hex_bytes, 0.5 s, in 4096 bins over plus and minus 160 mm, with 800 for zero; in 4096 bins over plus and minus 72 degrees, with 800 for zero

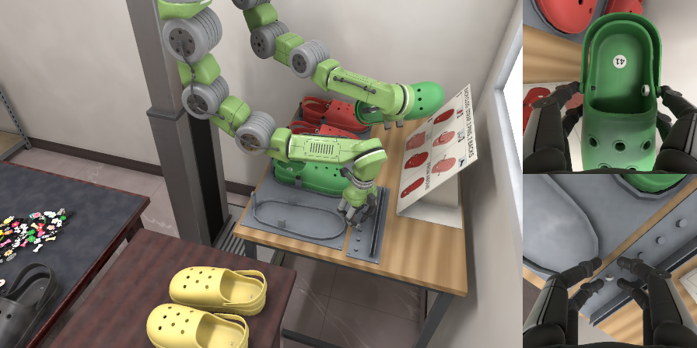R 256 864 783, 1 100 6, 87 -4 49, 20, tips 19 -18 146, 18 18 146, -18 18 146, -18 -17 146. L 403 679 1081, 25 60 76, -11 -76 64, 110, tips 18 76 141, 18 -50 150, -18 -41 148, -18 66 143. Base. Camera 898, -2 66 75, 100 3 0

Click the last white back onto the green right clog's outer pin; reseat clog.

8007F5806800800800D5D8008008008008008008008008008008008008177D386A7327F97FB402800800800800800800800800800800800800800800800
